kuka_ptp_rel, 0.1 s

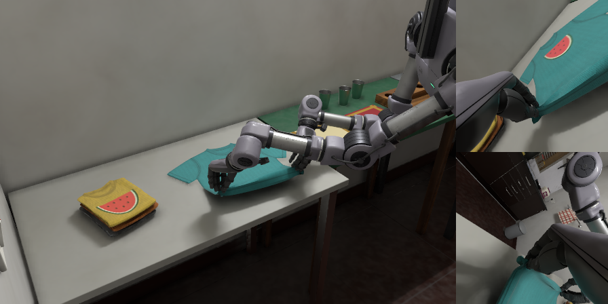R joints 6 -7 94 -133 88 69, 439 10 883, 39 30 -87, -30 94 19, 0, tips 12 42 125, 21 51 126, 5 52 126, -11 47 122, -28 48 110. L joints 42 -5 59 23 -69 -57, 690 150 882, 17 6 -98, -58 81 -5, 0, tips 14 -41 125, 21 -56 127, 5 -52 127, -11 -47 122, -28 -49 109. Torso joints 483. Base. Camera 539 1263 1703, 10 -85 -52, -99 -11 -2

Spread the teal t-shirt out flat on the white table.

R: PTP_REL {A1 -0.10, A2 -0.01, A3 0.29, A4 -0.02, A5 0.14, A6 0.13}
L: PTP_REL {A1 0.03, A2 -0.02, A3 -0.14, A4 0.00, A5 0.10, A6 -0.03}
SET_torso({t1 7.1})
